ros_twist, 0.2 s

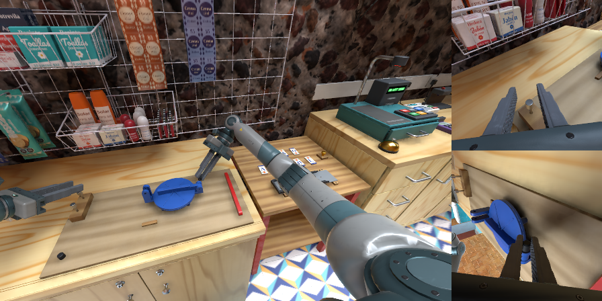R 676 -207 65, -19 73 -66, -17 -69 -71, 15. L 794 229 105, 62 -65 -44, -72 -69 0, 39. Base. Camera 134 -41 584, 72 -38 -57, -47 -88 0

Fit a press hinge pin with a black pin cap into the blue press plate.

right_twist: {linear: {x: 0.000, y: 0.000, z: 0.000}, angular: {x: 0.00, y: 0.00, z: 0.00}}
right_gripper: {position: 0.000}
left_twist: {linear: {x: -0.003, y: -0.003, z: -0.042}, angular: {x: -0.02, y: 0.02, z: 0.05}}
left_gripper: {position: 0.035}
cmd_vel: {linear: {x: 0.000, y: 0.000}, angular: {z: 0.00}}
